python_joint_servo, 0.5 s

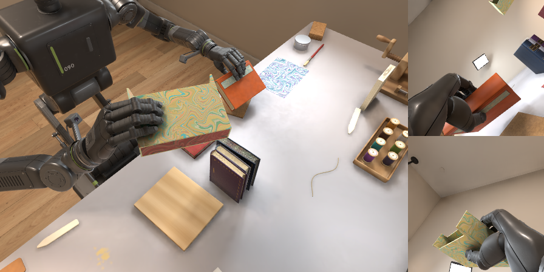R joints 86 43 -69 87 -124 -24 -139, 631 -85 1213, 51 86 -3, 14 -5 99, 33, tips 16 21 124, 20 69 126, 4 69 125, -12 68 122, -27 67 109. L joints -14 43 21 129 28 -20 14, 481 363 928, 83 -2 -56, -55 17 -82, 27, tips 15 -23 125, 22 -65 126, 4 -64 125, -12 -63 121, -27 -61 109. Torso joints 212. Camera 936 -276 1608, -42 44 -80, 73 69 0
right.servo_j([1.509, 0.758, -1.199, 1.515, -2.168, -0.424, -2.429])
right.gripper.move(0.033)
right.move_thumb(0.016, 0.021, 0.124)
right.move_index(0.020, 0.069, 0.126)
right.move_middle(0.004, 0.069, 0.125)
right.move_ring(-0.012, 0.068, 0.122)
right.move_little(-0.027, 0.067, 0.109)
left.servo_j([-0.238, 0.751, 0.368, 2.254, 0.486, -0.346, 0.242])
left.gripper.move(0.027)
left.move_thumb(0.015, -0.023, 0.125)
left.move_index(0.022, -0.065, 0.126)
left.move_middle(0.004, -0.064, 0.125)
left.move_ring(-0.012, -0.063, 0.121)
left.move_little(-0.027, -0.061, 0.109)
torso.move(0.212)

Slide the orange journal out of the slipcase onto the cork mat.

right.servo_j([1.509, 0.760, -1.199, 1.516, -2.168, -0.425, -2.428])
right.gripper.move(0.018)
right.move_thumb(0.012, 0.061, 0.108)
right.move_index(0.020, 0.047, 0.119)
right.move_middle(0.004, 0.060, 0.122)
right.move_ring(-0.012, 0.062, 0.120)
right.move_little(-0.026, 0.065, 0.108)
left.servo_j([-0.231, 0.750, 0.365, 2.254, 0.484, -0.350, 0.243])
left.gripper.move(0.012)
left.move_thumb(0.015, -0.065, 0.107)
left.move_index(0.020, -0.042, 0.117)
left.move_middle(0.005, -0.055, 0.121)
left.move_ring(-0.012, -0.056, 0.119)
left.move_little(-0.027, -0.060, 0.109)
